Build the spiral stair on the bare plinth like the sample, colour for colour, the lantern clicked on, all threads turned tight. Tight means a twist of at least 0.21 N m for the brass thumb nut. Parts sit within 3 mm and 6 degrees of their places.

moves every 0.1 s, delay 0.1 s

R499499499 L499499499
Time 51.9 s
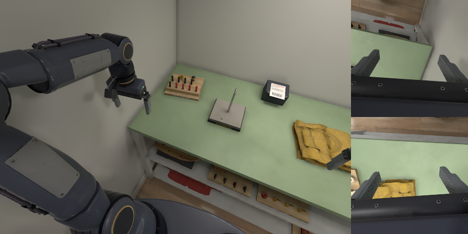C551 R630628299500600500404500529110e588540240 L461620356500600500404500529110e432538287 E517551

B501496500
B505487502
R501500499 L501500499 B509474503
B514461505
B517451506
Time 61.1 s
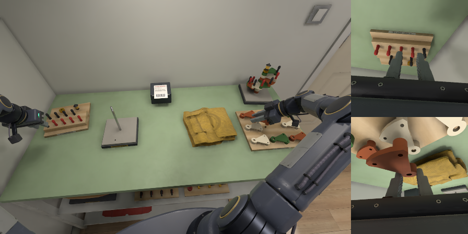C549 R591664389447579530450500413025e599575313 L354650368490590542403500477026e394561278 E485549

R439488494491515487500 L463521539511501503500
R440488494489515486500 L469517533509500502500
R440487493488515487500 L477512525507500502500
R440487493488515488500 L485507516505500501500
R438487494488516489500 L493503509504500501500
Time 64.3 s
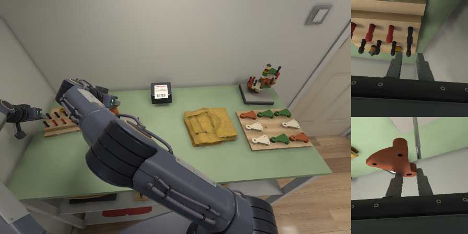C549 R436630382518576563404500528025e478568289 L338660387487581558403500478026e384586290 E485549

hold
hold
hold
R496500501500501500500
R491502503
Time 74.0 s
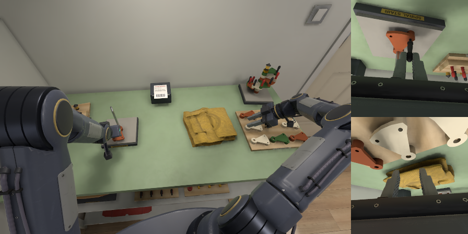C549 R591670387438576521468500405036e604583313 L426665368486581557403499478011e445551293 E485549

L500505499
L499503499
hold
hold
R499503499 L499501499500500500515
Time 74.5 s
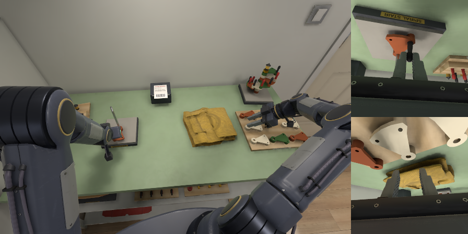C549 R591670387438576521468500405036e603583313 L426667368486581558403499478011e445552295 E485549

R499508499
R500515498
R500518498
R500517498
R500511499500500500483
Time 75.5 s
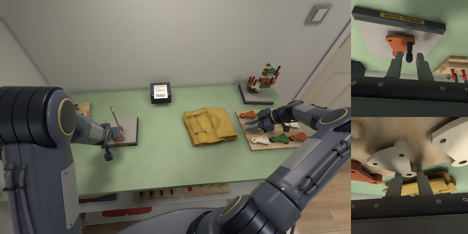C549 R591679387438576521468500405025e605588315 L426667368486581557403499478026e445553295 E485549

L500498498
R499498499500500500492 L500495496
L500491493
R499493499 L497485491500501499500
R499486499 L492481493500502499500
R495475499 L476486506500504499500
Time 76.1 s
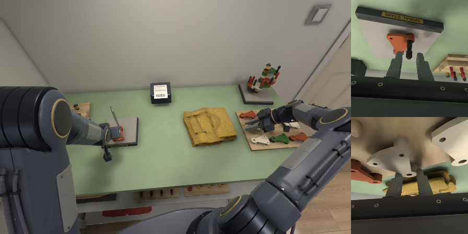C549 R591678387438576520468500405025e605588315 L426664365487581558402499478026e444550291 E485549

R488469499500501500500 L462495521500506500500
R468471499500505499500 L449500531500507500500
R449479499499508498500 L448500533500507500500
R438484497498510494500 L448500532500507500500
R437485497496511490500 L449500532500508500500
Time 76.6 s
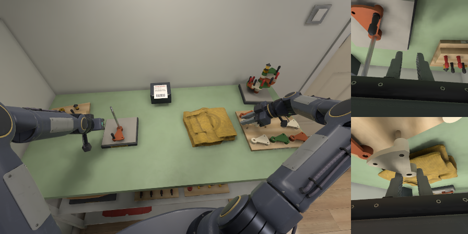C549 R579666387440577524463500407025e600574311 L407661376493581558401500488026e417555290 E485549

R437485496493511486500 L449500531500508500500
R439486496491510484500 L451500529501507499500
R442486496490510483500 L460500524501505499500
R443486495489510484500 L468499519501504500500
R442485495490510486500 L479498513500503500500
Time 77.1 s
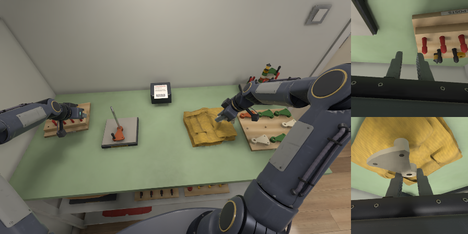C549 R548659385465591522446500416025e577555312 L383661392501581558400500500026e393573291 E485549

R440485495490510487500 L486499508500502500500
R436484496493511490500 L493499504
R435483496495511495500
R434483497500511500500
R433483498503511504500
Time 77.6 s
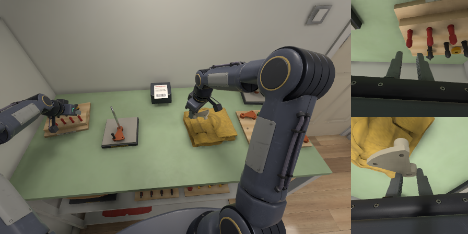C549 R517652384487598513431500427025e551550317 L376661396503581558400500504026e390580292 E485549

R434484499508511507500
R433482501511511510500
R434482501514510511500
R433481501517510512500
R434482501517511511500
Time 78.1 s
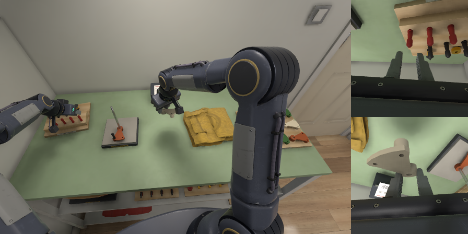C549 R482643384479593530419500442025e535547313 L376661396502581558400500504026e390580292 E485549

R433481501517511511500
R435481501514511508500
R438482500511510506500
R446484499507509504500
R456487499504507502500
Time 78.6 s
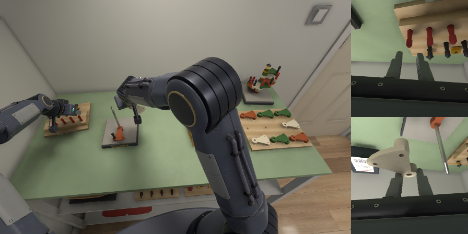C549 R448634385474578557409500458025e508548300 L376661396502581558400500504026e390580292 E485549

R469491499502506500500
R481494499501504500500
R490496499
hold
R501500499
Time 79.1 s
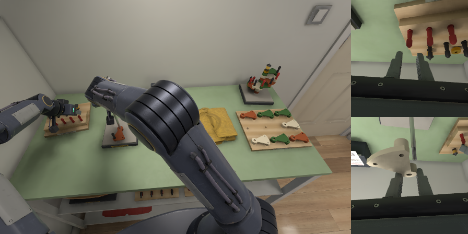C549 R432630385478575562406500467025e495554296 L377661396502581558400500504026e390580292 E485549

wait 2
R501499499
R502499499 L502499500
R503499500 L503498500
L503498500
hold
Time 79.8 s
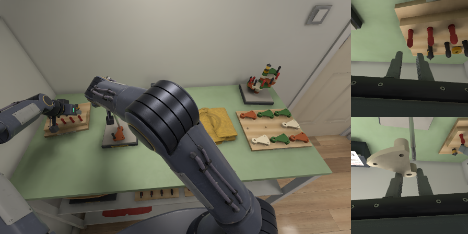C549 R432630385478575562406500466025e495554296 L377661396503581558400500504026e391579292 E485549

hold
R498501498
R495502498
R493502498
R494502498500499500500
R497505498
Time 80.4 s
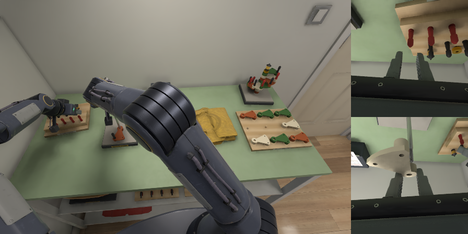C549 R430631385478575562406501466025e494555296 L377661396502581558400500504026e391579293 E485549

R500508499
R502513500
R502516500
R501524500499500500500
R501521500
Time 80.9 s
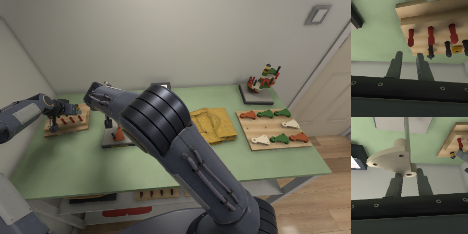C549 R429636384478576562406501466025e491557297 L377661397502581558400500504026e390579293 E485549

R501525499
R501530499
R501534500
R501536500
R501537500
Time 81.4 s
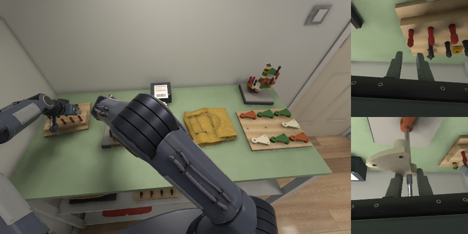C549 R429650384478576561406500466025e486563298 L377661396502581558400500504026e391579293 E485549

R501536499
R501531499
R501526499
R501519499
R501511499
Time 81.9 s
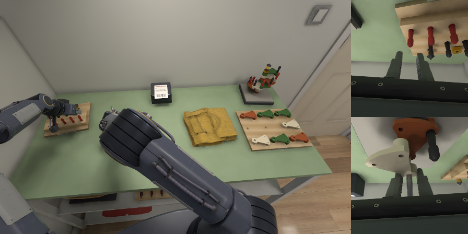C549 R429668384478576561406500466025e478573299 L377661396502581558400500504026e391579292 E485549

R501504499
hold
R501499499
hold
R501499499500500500511
L501502499
L501507500
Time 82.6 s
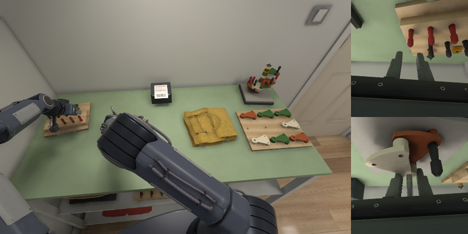C549 R429671384478576561406500466025e477576299 L377661396502581558400500504026e391579292 E485549

L501513499
L501517499
L501515499
L501510499501500500482
L501504499
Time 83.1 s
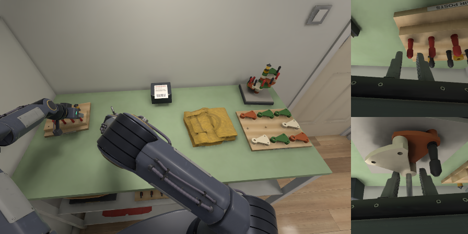C549 R429671384478576561406500466036e477576299 L377668396503581558400500504026e390583294 E485549

hold
hold
hold
hold
R501498499
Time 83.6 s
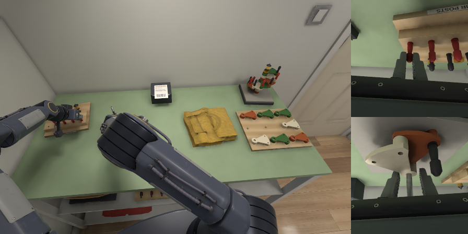C549 R429671384478576561406500466036e477576299 L377669396503581559400501504011e389584294 E485549

R502495496
R504490491 L501498500500500501490
R508480484 L501493500
R513474479 L501487499
R531477481499497500500 L501478499500500500500
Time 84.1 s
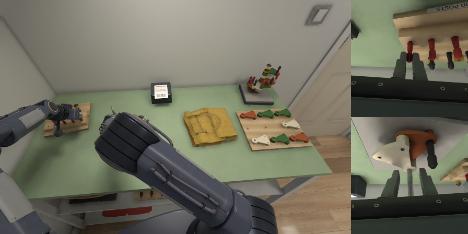C549 R431666380478576561406500466036e478572296 L377668396502581559400500504011e390583294 E485549

R550489487497493499500 L503472498
R563497493494492498500 L514471494500499500500
R567502494491491496500 L528475488500497500500
R568503495488491494500 L543484480500495500500
R568504494486491492500 L552492476500493500500
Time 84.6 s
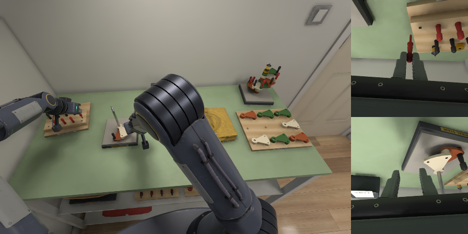C549 R459662374474582551411500454036e498554301 L384655393501581559400500501010e394573290 E485549

R567503494486491491500 L556496474500493500500
R569503494485491491500 L557496473499493500500
R569502495486491491500 L557497473499493500500
R570502495487491491500 L557497473500493500500
R569503494489490492500 L556497474500493500500
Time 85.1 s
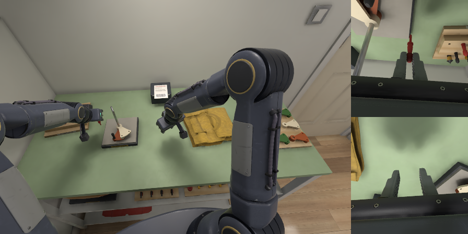C549 R493664372482595525420500440036e537550318 L412654380493581558401500488010e417554288 E485549

R568503495491490493500 L552497475500493500500
R567502496495491495500 L544498479500494500500
R566502497498491498500 L534500484500496500500
R565501498501491501500 L521505490
R566501499504491504500 L510508495
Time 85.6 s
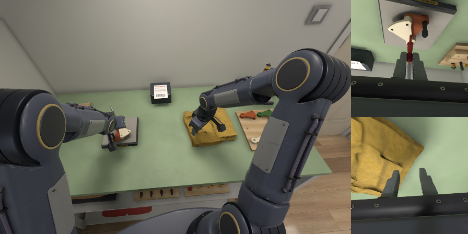C549 R528665370486598512431500428036e560551316 L435653369488581558402500479010e448546285 E485549

R562501499506491507500 L503506498500500500500
R562501499508491509500
R561500499509491511500e543511477 L500500499
R560500499509492512500e538513480
R562501499509491514500e540520483
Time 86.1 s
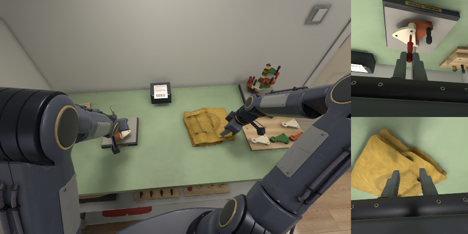C549 R560666370469593521443500418036e583554305 L436656369487581557402500478010e452547286 E485549

R561502499509490514500
R563503498509491514500
R563504497508491513500
R561504497505491510500
R562505497503491507500
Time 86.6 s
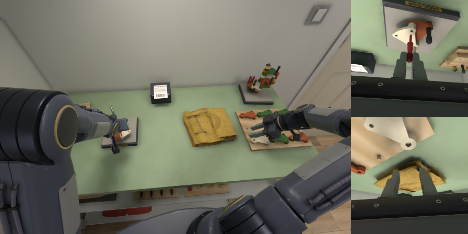C549 R592667370444579526457500410036e603568297 L436656369487581557402500478010e452547287 E485549

R554505497502492503500
R545504497501493501500
R532502497
R520502498500498500500
R510501498
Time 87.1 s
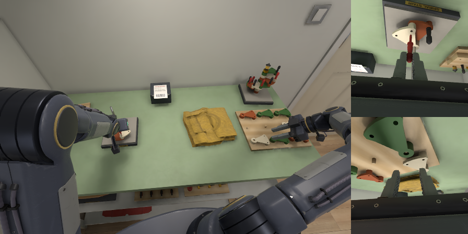C549 R615670368438575521468500405036e612585300 L436656369487581557402500478010e451547287 E485549

R503500499500499499500
hold
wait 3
R499498499
R498498499 L498500498
hold
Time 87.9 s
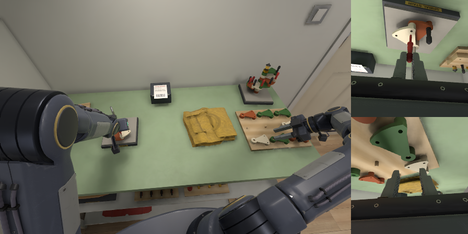C549 R617670368438576520469500405036e613587301 L436656369487581557402500478010e451547287 E485549

hold
hold
hold
L500500499501500501500
L501501498501500502500
L501503498
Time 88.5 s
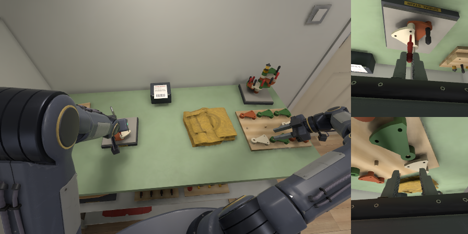C549 R617670368438576520469500405036e613587301 L436656369487580558402499479010e452547287 E485549

L500503498
L499505499
L499505499
L499505499
L499505499
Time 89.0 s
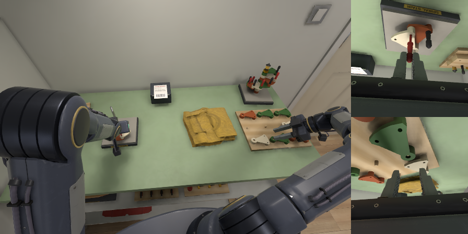C549 R617670368438576520469500405036e613587301 L436658368486580558402498478010e455548288 E485549

L499506499
L499506499
L500505499
L499505498
L499505498
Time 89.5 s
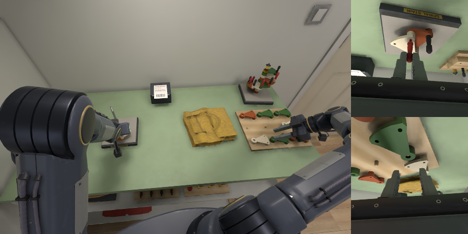C549 R617670368438576520469500405036e613587301 L436662368486580558402498478010e456550291 E485549

L499505499
L499503499
L499501499
hold
hold
R499503499 L499500499500500500516
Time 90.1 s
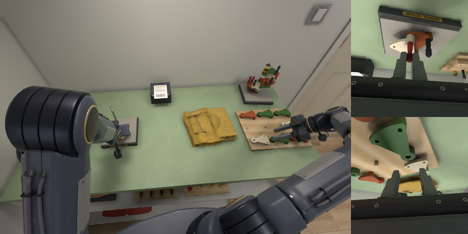C549 R617670368438576520469500405036e613587301 L435663368486580558402498478010e456551292 E485549

R499508500
R500515499
R500519499
R500517499
R499511499501500500483 L500499499
